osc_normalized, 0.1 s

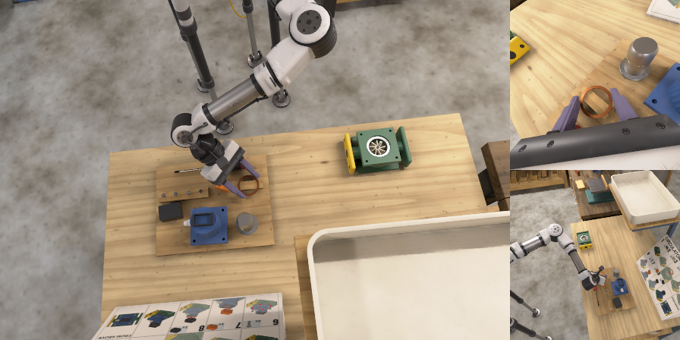R 752 -223 33, 60 35 -71, 51 -86 0, 56. Base. Camera 1072 -254 995, -34 6 -94, 43 90 -9

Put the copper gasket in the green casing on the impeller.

[0.007, 0.010, 0.018, 0.000, 0.000, 0.000, 0.16, 0.000, 0.000, 0.000]
